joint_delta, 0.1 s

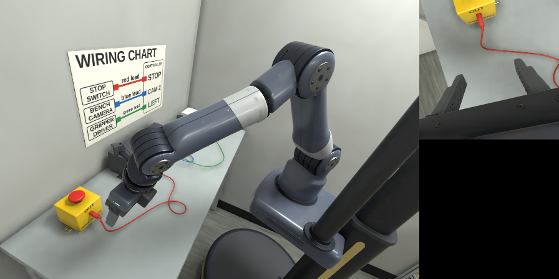R joints -66 49 65 -18 53 56, 360 526 148, 33 11 -94, 33 -95 0, 76. Torso joints 524. Base. Camera 62 679 576, 46 -72 -53, -76 -62 18

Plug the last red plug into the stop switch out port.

R496493507498502504534 B500500500
